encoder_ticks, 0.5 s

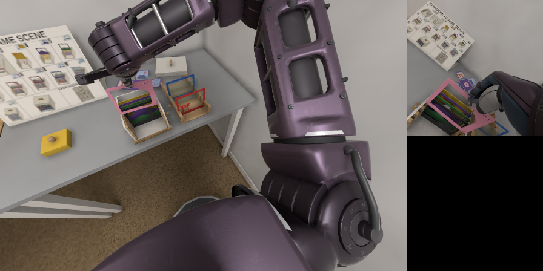R joints 122 18 -115 109 62 -64 99, 538 33 224, 22 7 -97, 97 6 22, 0, tips 13 36 103, 20 44 105, 5 44 105, -8 35 47, -18 35 43. Torso joints 595. Base. Camera 113 -30 501, 48 -22 -85, -42 -91 0
3436,2258,745,3283,2751,1325,3176,0,13,36,103,20,44,105,5,44,105,-8,35,47,-18,35,43,595,0,0,2048

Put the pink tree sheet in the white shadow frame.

3410,2254,733,3294,2710,1318,3202,0,19,72,79,14,22,92,3,24,91,-8,35,47,-18,35,43,595,0,0,2048
